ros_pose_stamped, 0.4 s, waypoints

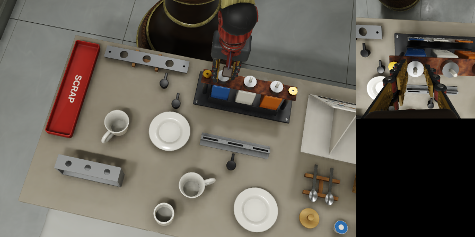R 458 395 162, 0 0 -100, -46 89 0, 33. Camera 965 582 1221, -29 -19 -94, -57 82 0
pose: {position: {x: 0.4580, y: 0.3955, z: 0.1619}, orientation: {x: 0.235, y: -0.972, z: -0.001, w: 0.001}}
gripper: {position: 0.0327}

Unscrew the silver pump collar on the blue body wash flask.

pose: {position: {x: 0.4584, y: 0.3952, z: 0.1611}, orientation: {x: 0.239, y: -0.971, z: -0.001, w: 0.001}}
gripper: {position: 0.0429}
